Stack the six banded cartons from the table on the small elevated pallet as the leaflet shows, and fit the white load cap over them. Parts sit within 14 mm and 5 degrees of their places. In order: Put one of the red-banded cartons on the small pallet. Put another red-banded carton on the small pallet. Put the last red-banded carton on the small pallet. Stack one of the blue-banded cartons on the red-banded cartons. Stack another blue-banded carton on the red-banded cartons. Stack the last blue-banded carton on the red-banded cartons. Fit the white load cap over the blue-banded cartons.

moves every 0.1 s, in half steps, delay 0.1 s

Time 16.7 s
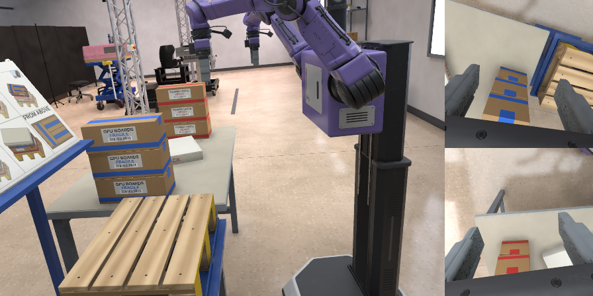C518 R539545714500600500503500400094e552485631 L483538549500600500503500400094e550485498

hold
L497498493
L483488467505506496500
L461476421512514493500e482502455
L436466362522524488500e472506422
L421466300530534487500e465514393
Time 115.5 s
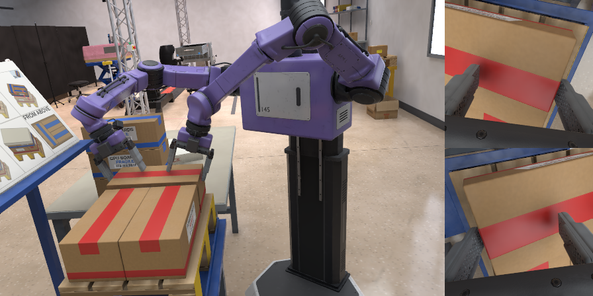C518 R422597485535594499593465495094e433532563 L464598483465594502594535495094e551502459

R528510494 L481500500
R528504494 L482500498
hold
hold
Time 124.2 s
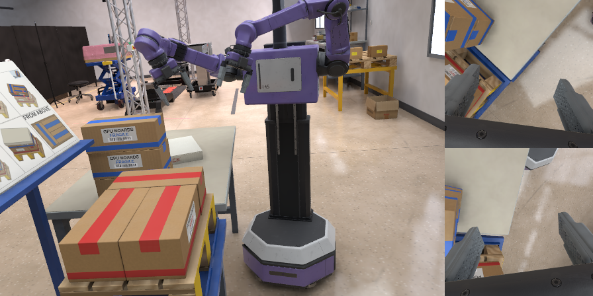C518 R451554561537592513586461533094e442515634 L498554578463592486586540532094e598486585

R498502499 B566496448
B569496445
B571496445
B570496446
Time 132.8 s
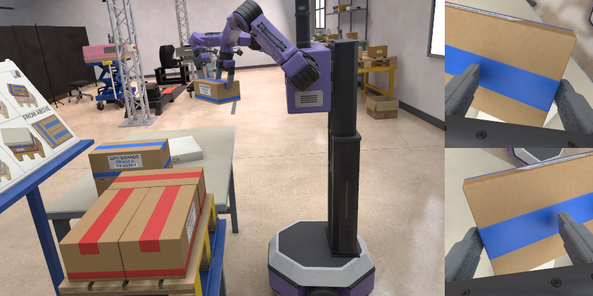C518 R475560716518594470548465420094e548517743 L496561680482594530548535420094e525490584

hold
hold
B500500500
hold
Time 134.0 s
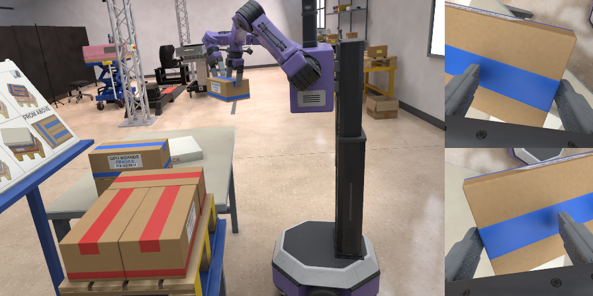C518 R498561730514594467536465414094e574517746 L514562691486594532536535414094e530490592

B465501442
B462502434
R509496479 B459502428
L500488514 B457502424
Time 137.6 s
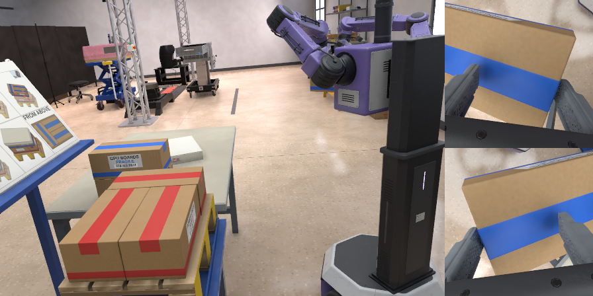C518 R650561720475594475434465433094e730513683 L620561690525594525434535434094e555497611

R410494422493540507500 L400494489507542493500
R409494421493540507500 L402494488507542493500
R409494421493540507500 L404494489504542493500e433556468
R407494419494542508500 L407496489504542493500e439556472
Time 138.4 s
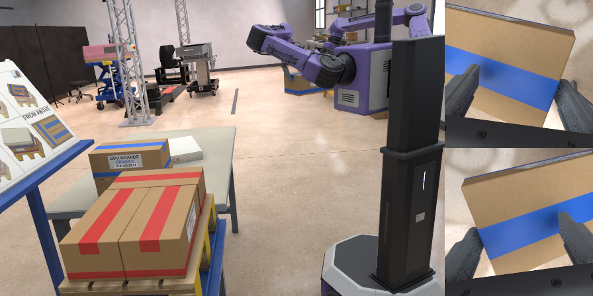C518 R625561699467594489411465470094e723502679 L585561686534593511412536470094e535512601

R399494421496542509500e437456480 L418496489503542492500
R398494423496542509500e429452473 L421494489503544492500
R398494423498542511500e419448466 L422496487503544492500
R395494423499542509500e410448458 L424496488503544492500
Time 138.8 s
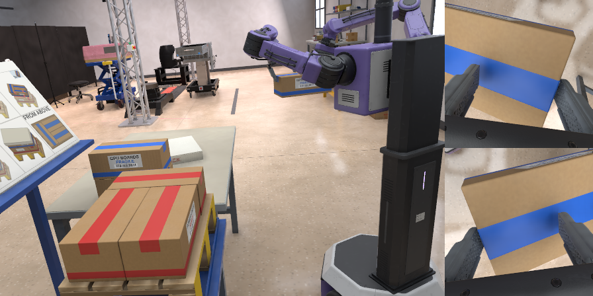C518 R611561688465594497407465491094e712494675 L569561684536593503407536491094e532516600

R394492425499542509500 L427496488501544491500
R394494428499542509500 L429496487501542491500
R400492437499538509500 L438496488501540491500
R409492445501534510500 L448496487500534493500
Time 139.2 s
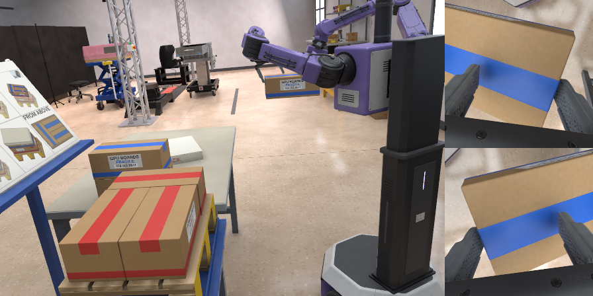C518 R596561677465594505407465512094e696486666 L555561682536593495408536512094e532519601

R428492460501526510500 L466496490500528493500
R447494472501518510500e458492470 L483496493500520493500
R464492486e477498485
Re490500493
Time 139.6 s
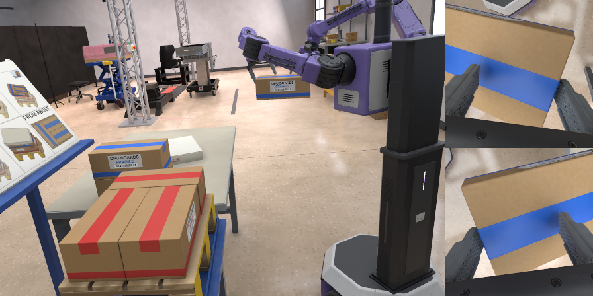C518 R588561671466594509409465523094e687484660 L548561681535593491410536523094e532520603

hold
hold
hold
B499500502
B494500508
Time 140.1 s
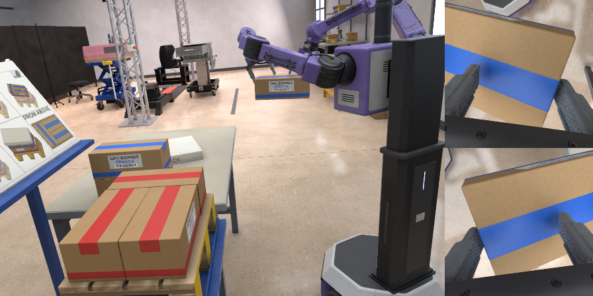C518 R588561670466594509409465524094e687484659 L547561681535593490410536524094e532520603

B488500518
B482499529
L518494488 B476499539
B469499547
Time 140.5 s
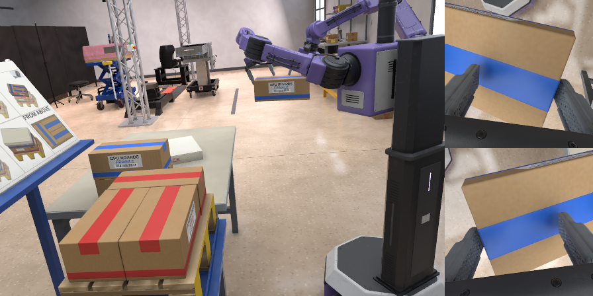C518 R585561660465594506408465517094e685484655 L544561668535593493408536518094e534520588

R485490497 B463498555
L520494494 B459497564
R488490497 B455497570
L519494496 B451496574
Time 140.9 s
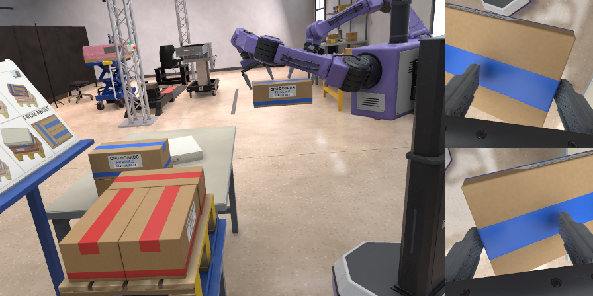C518 R581561631465594500406465501094e679484644 L539561632536593499407536502094e543520552

B447496578
L522494500 B445495582
B443495583
B442495585
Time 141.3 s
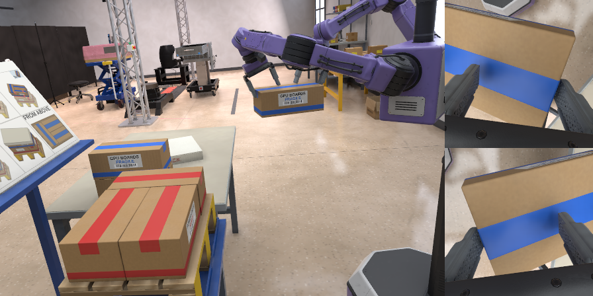C518 R582561592466594492409465479094e676484628 L541561583535593508409536480094e564520507

B441495584
B442495584
B443495581
B446495578
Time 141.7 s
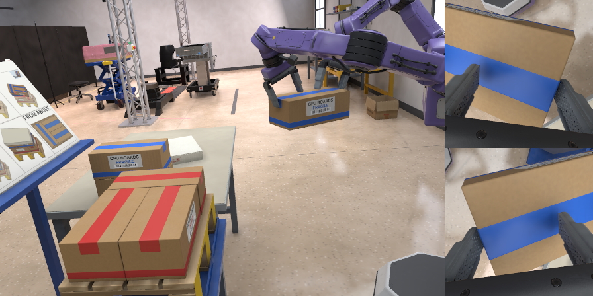C518 R595561553468594484417465458094e676484611 L557561534532593516417536458094e598520466

B448495574
B451496569
B455496562
B460497556
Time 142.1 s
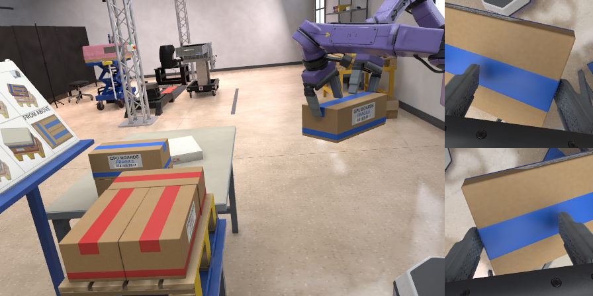C518 R613561523472593478428465441094e680484596 L580561496528593523427536441094e634520438

B465497549
L510498518 B470498541
B476498533
B482498523
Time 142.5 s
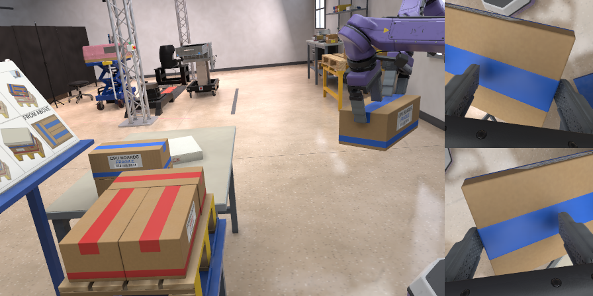C518 R627561506476593474436464432094e684484588 L598561476525593526436536432094e659520425

L508498520 B489499515
R486494496494502506500 B495499506
R486494496 L506498520
hold
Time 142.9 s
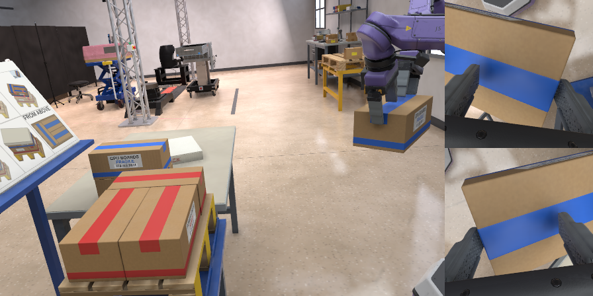C518 R630561504476594474437465431094e686484587 L602561473524593527437536431094e665520423

hold
hold
hold
hold
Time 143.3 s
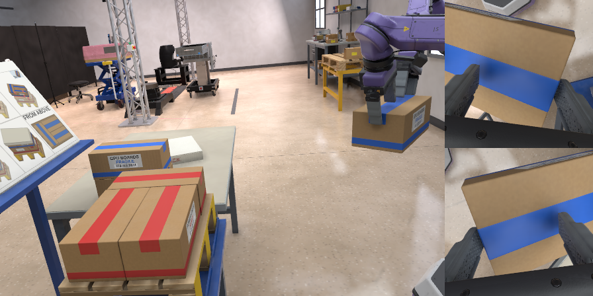C518 R630561504476594474437465431094e686484587 L602561473524593527437536431094e665520423

hold
hold
L512498515
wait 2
R487492498494498506500 L512496522506498494500 B500500500
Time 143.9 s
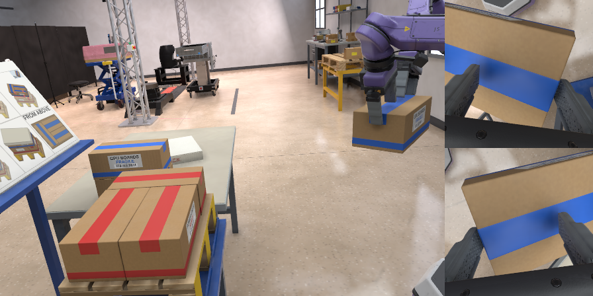C518 R630561504476594474437465431094e686484587 L602561473524593527437536431094e665520423

R481492511494492506500 L510496528506494494500
R469492532494484506500 L509496544506486494500
R458492553492476504500 L508496560506476494500
R446492575492466504500 L506496578507468497500
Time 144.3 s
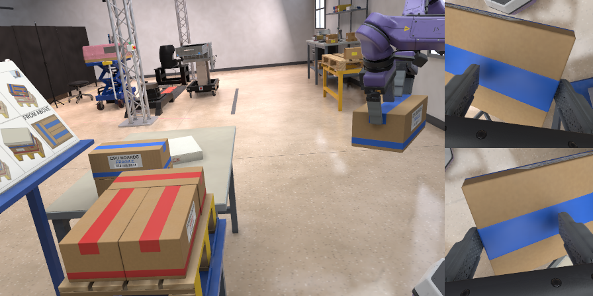C518 R628561509479594472443465426094e683486592 L602561476522593528443536426094e665519424

R436492590492460504500e463554603 L505496590507460497500
R432494596491456506500e463564603 L504496599508456496500
R429494597491454506500e465570597 L505494601508454496500
R430494595492454504500e469570583 L506494607509454497500
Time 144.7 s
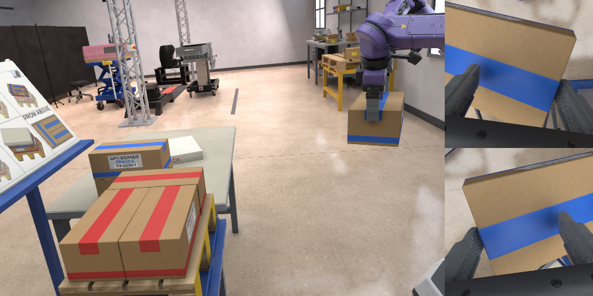C518 R618561525486594467462465415094e678495608 L601561487515594532461535415094e664517426

R429494592492454504500 L505494609509454497500
R431496591491454503500 L506494611511454498500e491486528
R434496586491454503500 L508494611511454498500e489486531
R439496577491456503500 L506492607511458498500e491486532
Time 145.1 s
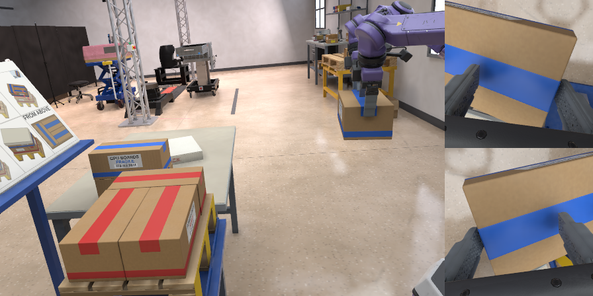C518 R607561542495594465485465408094e674505617 L600561501505594535485535408094e663513430

R448496564492462502500 L507492598511464498500e491484535
R462496542492470502500 L506492581510472499500e493488529
R476496522490480501500 L507492562510480499500
R486494503490488501500
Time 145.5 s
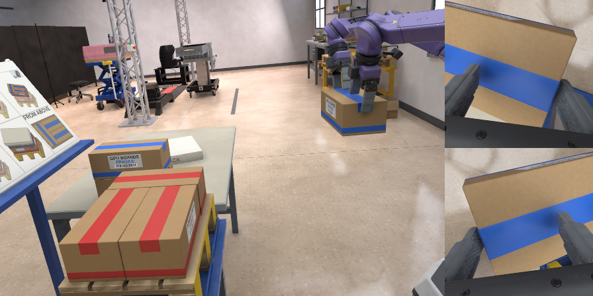C518 R600561554501594465502465406094e671511618 L600561512499594535501535406094e662511435

L506492530
R502494482
hold
hold
hold
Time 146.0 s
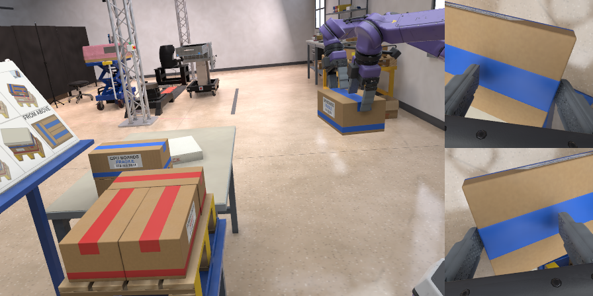C518 R599561555502593464504464407094e670511618 L600561513498593536504536407094e662510436

B503500500
B513500501
B526500503
B539500508
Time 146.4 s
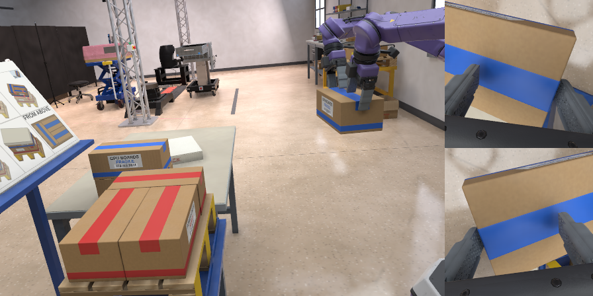C518 R595560557501594465503465407094e666511619 L596560515498593536503536407094e656510437

R493502478491498499500 B550501511
B559501511
R501496477 B564501510
B565501509
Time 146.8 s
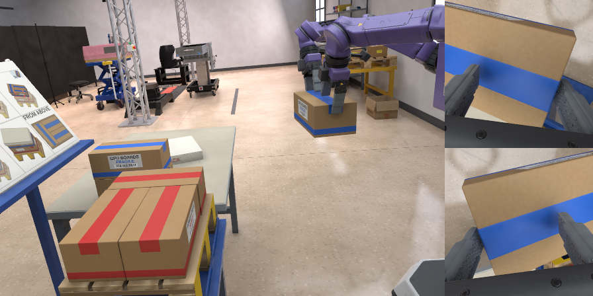C518 R570561555502594465505465407094e640511618 L572561513498593536505536407094e635510436

B562501508
B556501507
B548501506
B537501505
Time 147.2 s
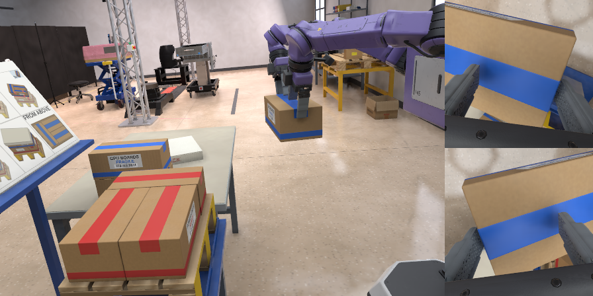C518 R545561553503594465507465407094e615511617 L548562511497593535507536407094e613510435

B523501502
B510501500
L514488519509500501500 B509501499
B519501499
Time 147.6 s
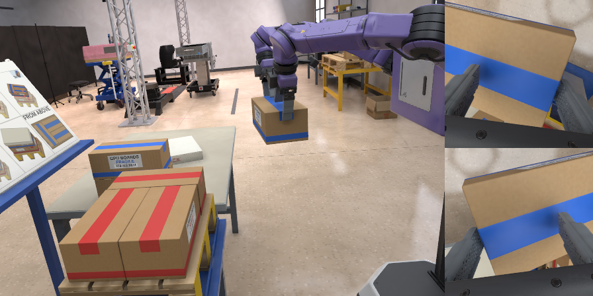C518 R539561552503594465508465407094e607511617 L542561510497593536507536407094e606510435

B534501501
B546501502
B556501503
B562501504
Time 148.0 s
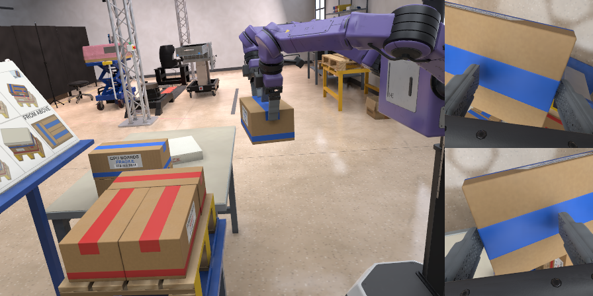C518 R520561550504594465508465407094e588511616 L524561508496593535508536407094e590510434

B564501504
B563501504
B560501504
B553501503
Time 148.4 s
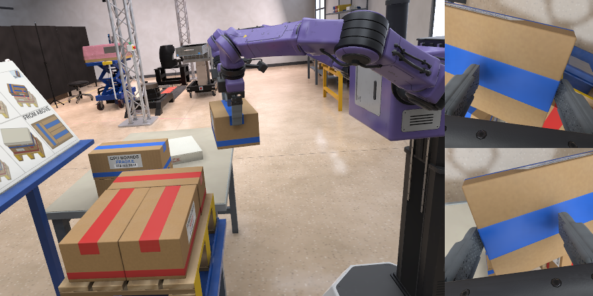C518 R493561548504594465510465407094e561511615 L498561506496593535510536407094e565510433

B542501502
B529501500
B516501499
B509501499
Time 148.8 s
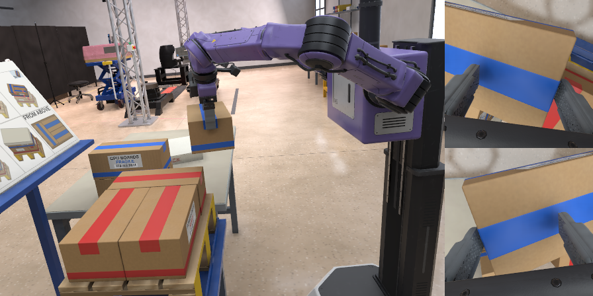C518 R479562547505594465510465407094e547511614 L483562505496593536510536407094e552510432

B513501502
B526501504
B540501503
B551500501
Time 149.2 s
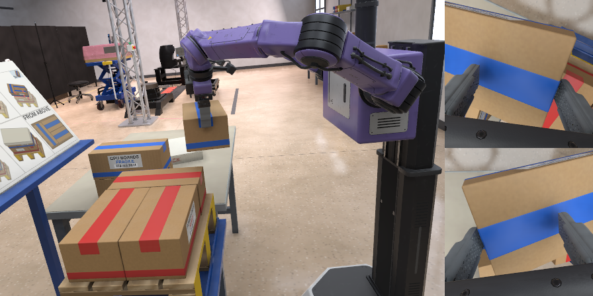C518 R471560544504594465512465407094e536511613 L476560503494593535511536407094e543510431

B558500501
B563500502
B564500503
B561500503
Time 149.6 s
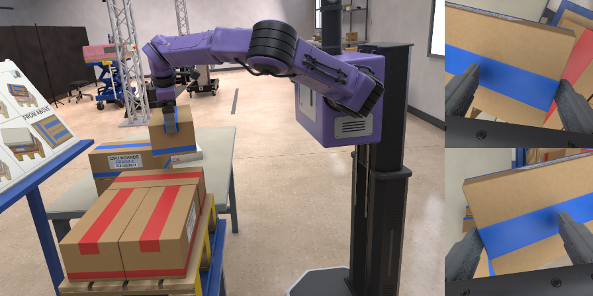C518 R444561542505593465513464407094e509511611 L449561500495593535513536407094e519510429

B555500503
B547500503
B536500502
B523500501
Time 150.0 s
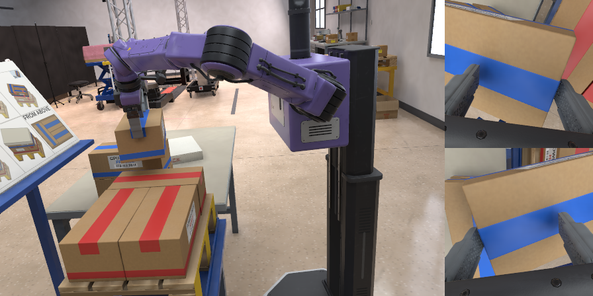C518 R423562539506593465514465408094e488511608 L429562497495593535514536408094e500510427

hold
hold
hold
hold
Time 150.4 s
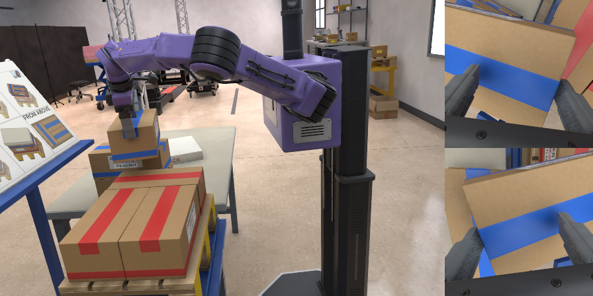C518 R422561539505593465513465407094e486511609 L428561498494593535513536407094e497510427

hold
hold
hold
hold
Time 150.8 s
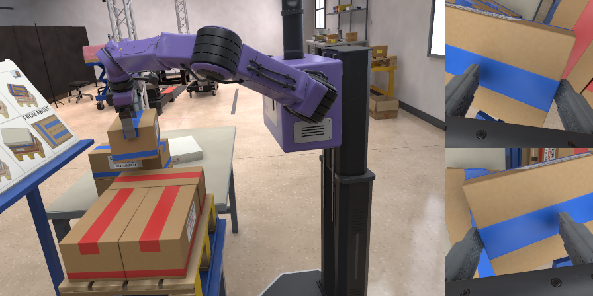C518 R421561539506594465514465407094e486511608 L427561497494593535514536408094e497510427

hold
hold
hold
R508494469491500499500 L502494508
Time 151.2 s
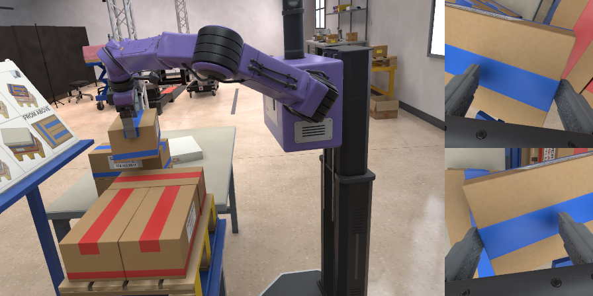C518 R421561539506594465514465408094e486511608 L427561497494593535514536408094e497510427

R510494456491502499500 L502494494509504501500
R513494429491504499500 L502492468509506501500
R516494403491508499500 L498494441509510501500
R517494377491512499500 L497494414509514501500e518526452
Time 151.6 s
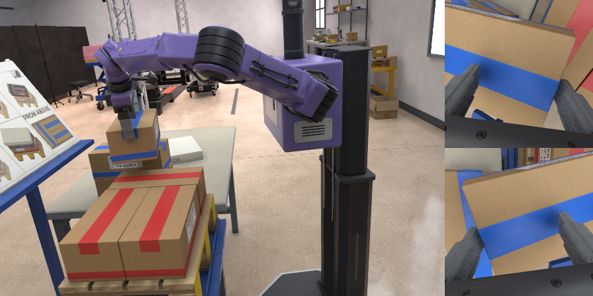C518 R422561533505593465512465407094e485510605 L427561491495593535511536407094e499511424

R519494359490514501500 L495494396510516499500e521532447
R521492348490516501500 L496494387510516499500e522532448
R520492346490516501500 L495494384510516499500e521530454
R522492347490516501500 L497496385507518500500e518528462
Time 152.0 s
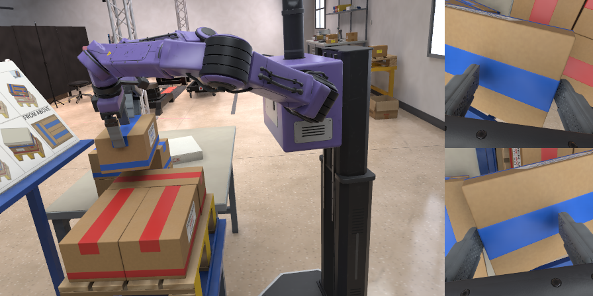C518 R424561513501594465504465406094e483508592 L426561471499593536504536407094e502515416

R520494350490516501500 L496494390507518500500
R520494365490514501500 L498494405507516500500
R517494384490512501500e497512421 L498496427509512501500
R513498415 L500500457509508501500
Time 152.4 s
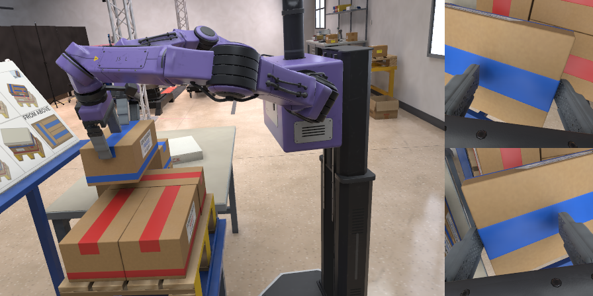C518 R426561494498594465496465406094e482508577 L424561452502593536496536407094e504518411

R510504442 L501506484509506501500
R507524464 L502524504
R505542474 L502540516
R506548480 L504548519
